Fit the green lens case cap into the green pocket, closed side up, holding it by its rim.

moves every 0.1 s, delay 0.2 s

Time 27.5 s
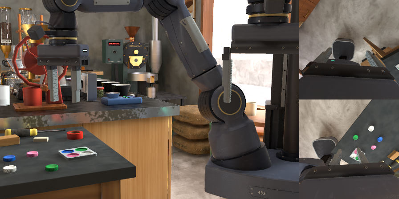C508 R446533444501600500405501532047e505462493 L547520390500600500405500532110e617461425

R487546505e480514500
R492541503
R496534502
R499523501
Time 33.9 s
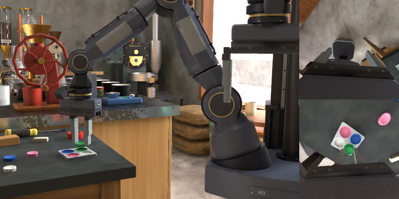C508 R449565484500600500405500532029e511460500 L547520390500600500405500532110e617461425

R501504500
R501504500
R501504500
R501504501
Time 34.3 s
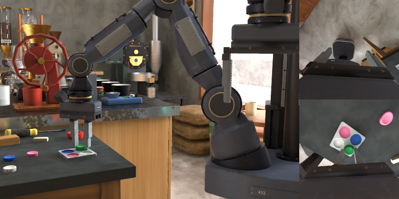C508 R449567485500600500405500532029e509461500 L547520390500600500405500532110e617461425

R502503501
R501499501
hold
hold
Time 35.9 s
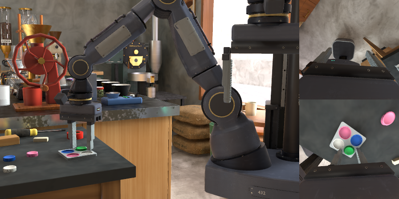C508 R449568484500600500405500532051e509461500 L547520390500600500405500532110e617461425

R501477500
R501468500
R501462500
R501460501
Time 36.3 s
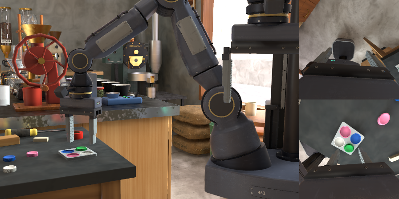C508 R449558484500600499405500532060e514458499 L547520390500600500405500532110e617461425

R501459501
R501466501
R501476501
R501486500
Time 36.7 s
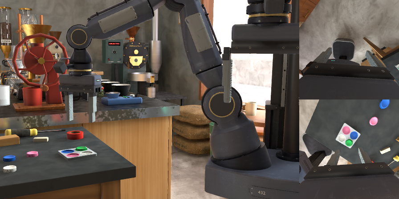C508 R449544485500600499405500532060e521455498 L547520390500600500405500532110e617461425

R501494500
hold
hold
hold
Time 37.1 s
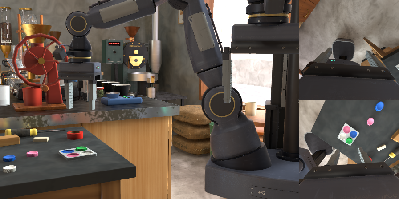C508 R449539484500600499405500532060e522455498 L547520390500600500405500532110e617461425

hold
hold
hold
hold
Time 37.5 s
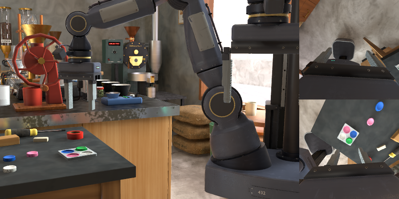C508 R449539484500600499405500532060e522455498 L547520390500600500405500532110e617461425

hold
hold
hold
hold
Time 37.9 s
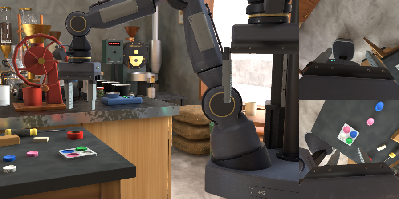C508 R449539484500600499405500532060e522455498 L547520390500600500405500532110e617461425

done
